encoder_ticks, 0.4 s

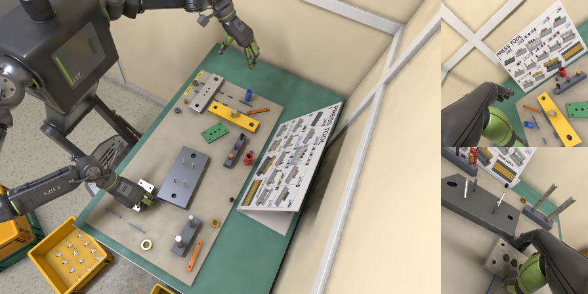R joints 46 67 -78 130 24 -61 78, 389 -218 28, -1 10 -99, 100 1 -1, 51, tips 15 13 124, 24 79 125, 6 79 125, -10 40 60, -21 39 54. L joints 63 55 -32 114 60 -101 39, 488 290 292, 0 0 -100, -100 0 0, 96, tips 15 12 123, 21 -106 124, 4 -106 125, -13 -107 122, -28 -104 102. Torso joints 474. Base. Camera 719 -380 972, -16 44 -88, 89 46 7
2572,2813,1162,3531,2318,1351,2939,51,15,13,124,24,79,125,6,79,125,-10,40,60,-21,39,54,2762,2669,1684,3343,2733,898,2486,96,15,12,123,21,-106,124,4,-106,125,-13,-107,122,-28,-104,102,474,0,0,2048

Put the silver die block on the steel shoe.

2580,2815,1168,3543,2328,1336,2935,37,19,59,109,22,55,120,5,56,118,-10,41,57,-21,40,52,2761,2670,1685,3344,2734,898,2487,96,15,12,123,21,-106,124,4,-106,125,-13,-107,122,-28,-104,102,474,0,0,2048
